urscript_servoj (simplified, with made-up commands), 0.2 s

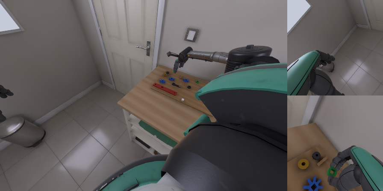R joints 80 77 -99 60 -110 42 -132, 475 -698 77, 0 0 -100, 64 -77 0, 19, tips 15 29 124, 24 64 126, 6 63 125, -10 41 58, -21 40 52. L joints 53 41 -30 118 44 -104 42, 486 189 279, 0 0 -100, -100 0 0, 96, tips 15 12 123, 21 -106 124, 4 -106 125, -13 -107 122, -28 -104 102. Torso joints 352. Base. Head -37 46. Camera 78 -49 529, 53 -42 -74, -60 -80 2
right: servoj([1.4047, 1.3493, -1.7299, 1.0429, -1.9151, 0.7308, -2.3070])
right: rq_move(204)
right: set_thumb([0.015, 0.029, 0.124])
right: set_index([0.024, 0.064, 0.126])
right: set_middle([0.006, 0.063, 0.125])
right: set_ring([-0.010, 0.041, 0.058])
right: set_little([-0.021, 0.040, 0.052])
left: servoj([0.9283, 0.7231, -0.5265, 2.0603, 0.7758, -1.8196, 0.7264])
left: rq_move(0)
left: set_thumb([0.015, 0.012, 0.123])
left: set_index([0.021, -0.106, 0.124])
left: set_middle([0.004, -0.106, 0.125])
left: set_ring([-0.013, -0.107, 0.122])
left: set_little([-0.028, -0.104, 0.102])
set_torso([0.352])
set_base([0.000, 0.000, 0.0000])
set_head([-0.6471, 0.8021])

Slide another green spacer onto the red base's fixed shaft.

right: servoj([1.4428, 1.4109, -1.7016, 1.2251, -1.9646, 0.7863, -2.3217])
right: rq_move(244)
right: set_thumb([0.016, 0.037, 0.122])
right: set_index([0.023, 0.059, 0.125])
right: set_middle([0.006, 0.059, 0.124])
right: set_ring([-0.011, 0.042, 0.057])
left: servoj([0.9287, 0.7224, -0.5272, 2.0589, 0.7750, -1.8189, 0.7260])
set_base([0.000, 0.000, 0.0002])
set_head([-0.6486, 0.7996])
